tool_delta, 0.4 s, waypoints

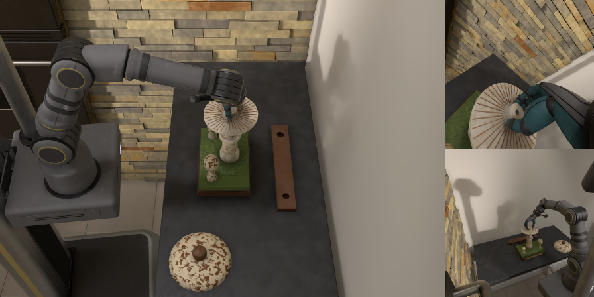R 19 898 829, 1 100 0, 21 0 98, 23, tips 12 21 104, 20 58 105, 4 57 105. Base. Camera 1134, 0 79 62, 100 0 0

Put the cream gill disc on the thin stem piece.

R501500509500500500485t502525491i498487496m500487495 B500500500
